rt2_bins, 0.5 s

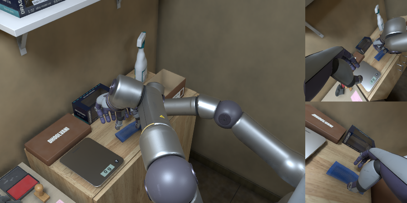R 680 145 66, -1 0 -100, 95 31 -1, 63, tips 17 12 137, 26 92 138, 5 92 138, -16 93 133. L 472 293 307, 1 0 -100, -99 -11 -1, 27, tips 17 -30 137, 24 -73 138, 6 -74 138, -14 -73 134. Camera -213 522 1007, 67 -36 -65, -45 -89 3

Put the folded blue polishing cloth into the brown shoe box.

0 129 130 95 130 129 132 97 128 126 128 128 129 128 128 129 128 128 128 128 128 128 128 128 128 128 190 128 128 128 128 128 128 128 128 128 128 128 128
